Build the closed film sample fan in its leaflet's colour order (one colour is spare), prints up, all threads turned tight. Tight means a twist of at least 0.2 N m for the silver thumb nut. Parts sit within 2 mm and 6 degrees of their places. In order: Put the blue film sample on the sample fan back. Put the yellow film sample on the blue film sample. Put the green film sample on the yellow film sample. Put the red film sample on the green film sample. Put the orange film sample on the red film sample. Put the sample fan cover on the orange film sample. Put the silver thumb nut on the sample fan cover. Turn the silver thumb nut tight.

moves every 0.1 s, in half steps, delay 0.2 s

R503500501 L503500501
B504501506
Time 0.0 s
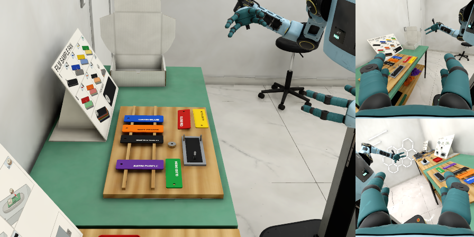C529 R570597609490507401408537512112t519434631i519566631m481566631r481434631e647618651 L598599461454507588589508546112t519566631i519434631m481434631r481566631e677543427

B515504521
L499500498 B529509539
B540512553
B543513557
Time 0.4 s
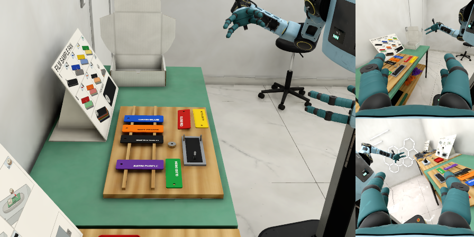C529 R566597605494506400407537508112t519434631i519566631m481566631r481434631e642618649 L600598458450507586587508549112t519566631i519434631m481434631r481566631e678543426

B538511551
B527508536
B512504517
hold
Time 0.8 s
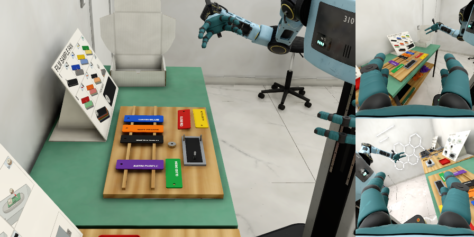C529 R540597575510507401408538493112t519434631i519566631m481566631r481434631e609618633 L597600435437507577578507562112t519566631i519434631m481434631r481566631e683543419

hold
hold
hold
hold
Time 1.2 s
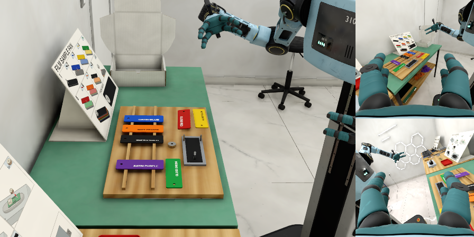C529 R543597577511507401407537493112t519434631i519566631m481566631r481434631e608618632 L601598437437507577577508563112t519566631i519434631m481434631r481566631e684543419

hold
hold
R505498504
hold
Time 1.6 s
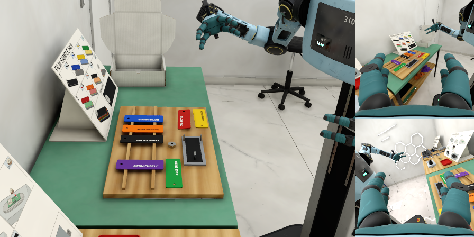C529 R542597576511507401408538493112t519434631i519566631m481566631r481434631e608618632 L599599436437507577577507563112t519566631i519434631m481434631r481566631e684543419

hold
hold
hold
hold
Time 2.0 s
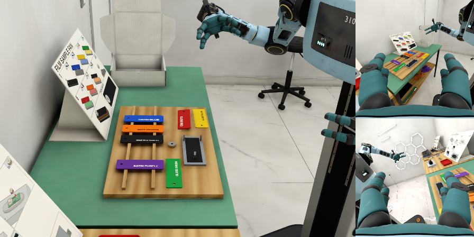C529 R542597576511507401408537493112t519434631i519566631m481566631r481434631e608618632 L599599436437507577577507563112t519566631i519434631m481434631r481566631e684543419

hold
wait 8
R500500500499502494500t500512500i500488500m500488500r500512500
R497502499498504488500
R492504498498508474500t500511500i500489500m500489500r500511500
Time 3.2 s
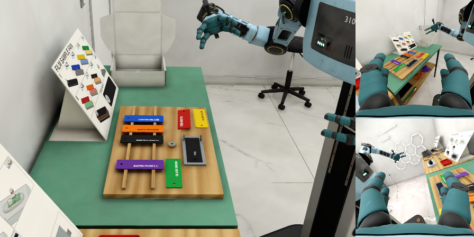C529 R542597576511507401408537493112t519434631i519566631m481566631r481434631e608618632 L599599436437507577577507563112t519566631i519434631m481434631r481566631e684543419

R486508494494510460500t500510499i500490499m500490499r500510499
R477512492491516441500t500511498i500490499m500490499r500510499
R470516491487520425500t500511494i500489496m500489496r500511496
R462520488483524405500t500514485i500488488m500488488r500512488e522486511
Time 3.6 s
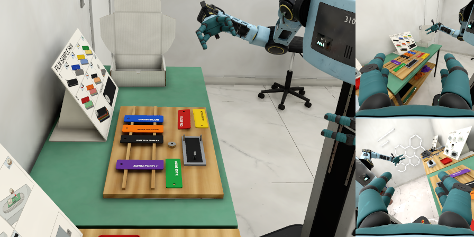C529 R540597575508505400412547495088t519448631i519553632m481553632r481447632e609618632 L599599436437507577577507563112t519566631i519434631m481434631r481566631e684543419

R457524487479526389500t500516483i500483482m500483482r500517482e524480515
R452528487473528374500i500485484m500485484r500515484e524476519
R446530488469528365500t500501500i500497499m500497499r500503499e522472520
R444532489463528359500t500507497i500489496m500489496r500511496
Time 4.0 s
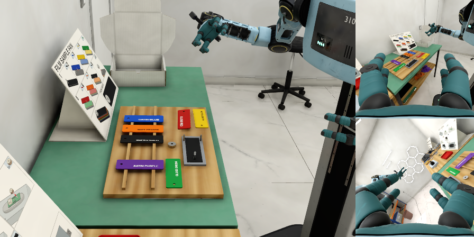C529 R534600573495494400449586498049t519469616i519534619m481534619r481466619e612615634 L599599436437507577577507563112t519566631i519434631m481434631r481566631e684543419

R442532490460526356500t500502499i500497499m500497499r500503499
R442532490455526356500t500509494i500487492m500487492r500513492
R442532490451526356500t500510494i500483490m500483490r500517490
R443532492445526359500t500498500i500503498m500503498r500497498e494456531
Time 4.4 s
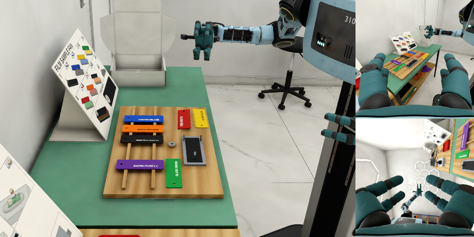C529 R524605571474487404520596482035t519474613i519525615m481525615r481474615e614610638 L599599436437507577577507563112t519566631i519434631m481434631r481566631e684543419

R443532492442526361500t500497499i500505498m500505498r500495498
R443532492438528363500t500492503i500512503m500512503r500488503
R445532491436528362500t500496501
R447534490432532364500
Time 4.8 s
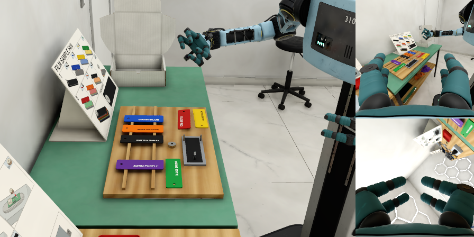C529 R516609570455488412569558457028t519476611i519521610m481521610r481479610e613606641 L599599436437507577577507563112t519566631i519434631m481434631r481566631e684543419

R447534490431534367500
R449534489430540369500
R451534490430544372500
R453534489428548373500
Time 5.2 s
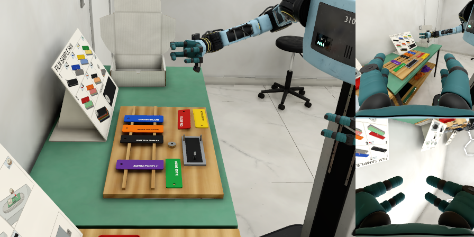C529 R505615568435501424573472437039t519473612i519527612m481527612r481472612e606596646 L599599436437507577577507563112t519566631i519434631m481434631r481566631e684543419

R456532490427554376500
R459532488428558377500
R462532488428564382500
R467534488428570386500
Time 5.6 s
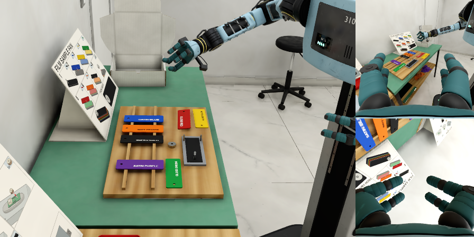C529 R497621567425523438517416449039t519473612i519528612m481528612r481472612e596592647 L599599436437507577577507563112t519566631i519434631m481434631r481566631e684543419

R469536489427576392500
R472538490424584400500
R473542487423592410500
R471548484423602419500
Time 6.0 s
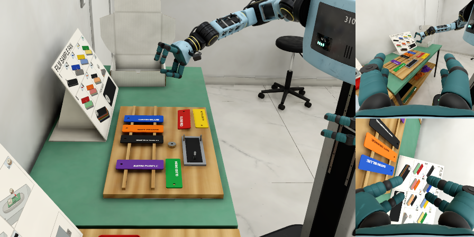C529 R491627565426548452450414491039t519473612i519528612m481528612r481472612e587597643 L599599436437507577577507563112t519566631i519434631m481434631r481566631e684543419

R471552475424608429500
R470554466428610441500
R472556460433610454500
R474556460441604466500
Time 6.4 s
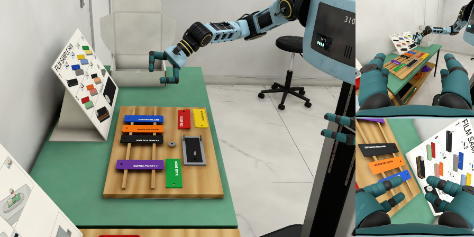C529 R486635564430564468432452555039t519473612i519528612m481528612r481472612e581614629 L599599436437507577577507563112t519566631i519434631m481434631r481566631e684543419

R477556465451596476500
R482562471460582485500e500558389
R486568478470566491500
R491572487478548496500
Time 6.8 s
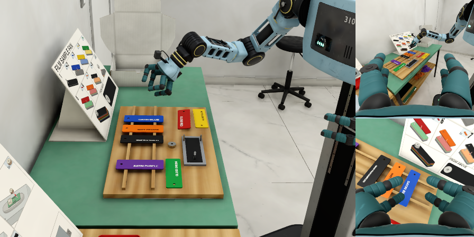C529 R482643559430570484462484591039t519473612i519528612m481528612r481472612e579625613 L599599436437507577577507563112t519566631i519434631m481434631r481566631e684543419

R494570492486532499500
R498560496493518499500
R500546500
hold
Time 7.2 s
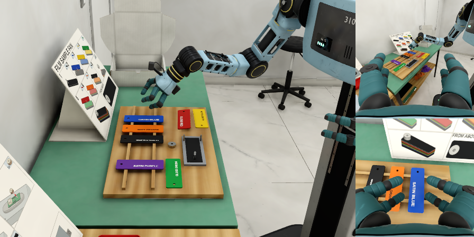C529 R480655555430571495493499600039t519473612i519528612m481528612r481472612e581632600 L599599436437507577577507563112t519566631i519434631m481434631r481566631e684543419

hold
R502504504
hold
hold
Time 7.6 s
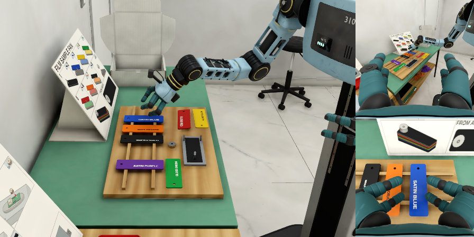C529 R480660555430572497495500600039t519473612i519528612m481528612r481472612e581632599 L599599436437507577577507563112t519566631i519434631m481434631r481566631e684543419

hold
hold
hold
R502498504
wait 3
R495508507498502501500
R490518512
R483530516
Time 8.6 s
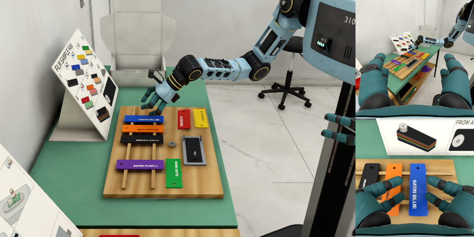C529 R480660555430571497495500600039t519473612i519528612m481528612r481472612e582632599 L599599436437507577577507563112t519566631i519434631m481434631r481566631e684543419

R479538516500502500500
R477538512
R480532506t500503497i500497497m500497497r500503497
R486522503t500503498i500492497m500492497r500508497
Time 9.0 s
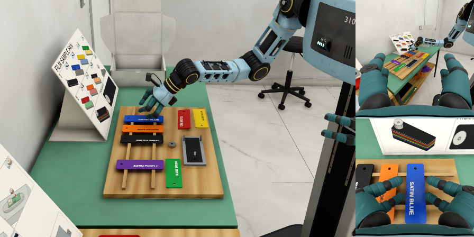C529 R477665557430571497496500600039t519473612i519528612m481528612r481472612e581632598 L599599436437507577577507563112t519566631i519434631m481434631r481566631e684543419

R492514502t500503498i500497498m500497498r500503498
Rt500504499i500497499m500497499r500499500
Rt500504499i500497499m500501500
Rt500502498i500494497m500497498r500504498
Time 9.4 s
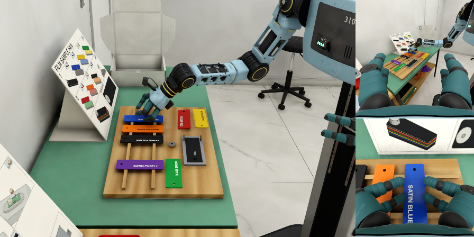C529 R475668558430571498497500600031t519476609i519523610m481524610r481475610e580632597 L599599436437507577577508563112t519566631i519434631m481434631r481566631e684543419

Rt500505496i500488493m500490494r500511494
Rt500508494i500485489m500484490r500517490
Ri500488492
R501500502t500504497i500496498m500485492r500515492
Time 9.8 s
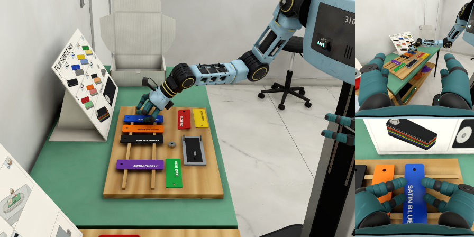C529 R475668558430571498496500600019t519480607i519515606m481524609r481475609e580632597 L599599436437507577577507563112t519566631i519434631m481434631r481566631e684543419

R502490499t500497503i500511508m500496500r500505500
R504476495499496503500m500495500r500506500e497494511
R512456484499484503500t500497502m500494499r500507499
R522444473500470500500m500493498r500507498
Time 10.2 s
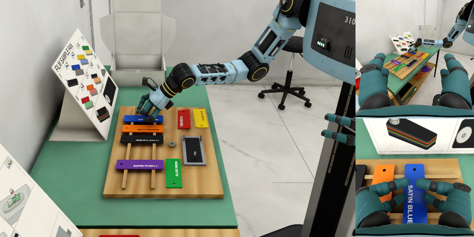C529 R475667557430572498496500600014t519482608i519512605m481524610r481476610e580632597 L599599436437507577577507563112t519566631i519434631m481434631r481566631e684543419

R535448452500452500500t500499500m500492497r500508497
R548462433500434500500i500501500m500491497
R562478413500422500500m500491496r500509496
R572488401500414500500m500490495r500510495
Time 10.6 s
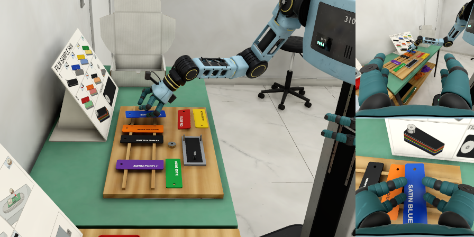C529 R478660552431571486480500598023t519480609i519520609m481524611r481476611e579631601 L599599436437507577577507563112t519566631i519434631m481434631r481566631e684543419

R578494395499410498500m500489495r500511495e478472544
R581498393499408498500m500489494r500511494
R583498392497406499500m500488493r500512493
R586500393497406499500m500487493r500513493
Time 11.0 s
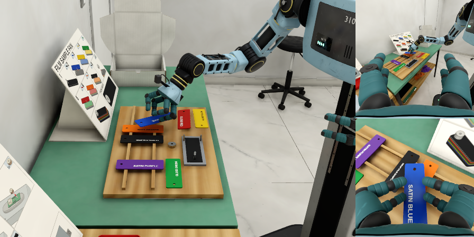C529 R489658536444571459440499580024t519480609i519520609m481524611r481476611e579628608 L599599436437507577577507563112t519566631i519434631m481434631r481566631e684543419

R585498396497406499500m500487492r500513492
R582498399499408498500m500486492r500514492
R573496411499414498500m500485491r500514491
R563496426499424498500m500485490r500515490
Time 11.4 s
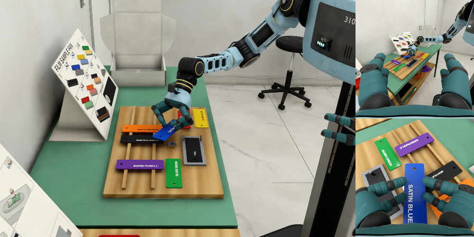C529 R504658517474572435407499537024t519480609i519520609m481524611r481476611e571623608 L599599436437507577577507563112t519566631i519434631m481434631r481566631e684543419

R548496445497442499500m500484490r500516490
R535496463497458499500m500484489r500516489
R521496480m500483489r500517489
Rm500482488r500517488
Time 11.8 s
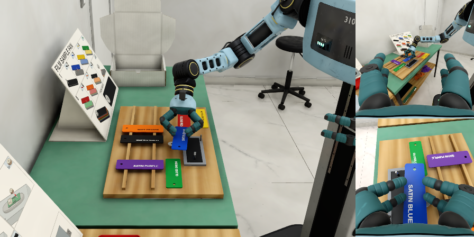C529 R513658507498572430400500503024t519480609i519520609m481524611r481476611e566622602 L599599436437507577577507563112t519566631i519434631m481434631r481566631e684543419

Rm500482487r500518487
R501500502500498500500
Rm500481486r500519486
Rm500480485
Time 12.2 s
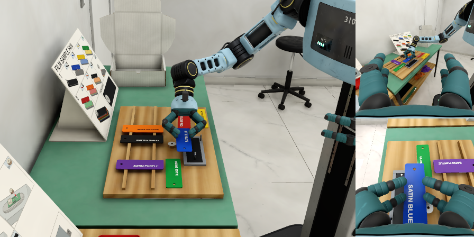C529 R514658505502571430400500498024t519480609i519520609m481524611r481476611e565622601 L599599436437507577577507563112t519566631i519434631m481434631r481566631e684543419

Rr500520485
Rm500479484r500520484
R501498497500502500500m500479483r500521484
R500498491503504501500r500521483
R499498485503506501500m500478482r500522483
R496498480503506501500r500522482
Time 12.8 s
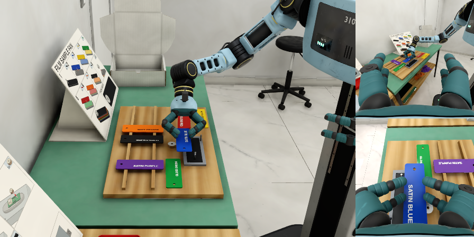C529 R514658505502571430400500497024t519480609i519520609m481524611r481476611e565622600 L599599436437507577577507563112t519566631i519434631m481434631r481566631e684543419

R496498480503506501500m500477481r500523481
R497496481503506501500
R499498489m500477480r500524480
Rm500476480
